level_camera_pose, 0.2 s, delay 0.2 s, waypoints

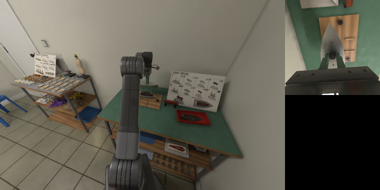R 46 431 785, 0 100 0, -28 0 -96, 23. Camera 603, 0 60 80, 100 0 0
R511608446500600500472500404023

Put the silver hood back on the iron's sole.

R511611446500600500471500404000
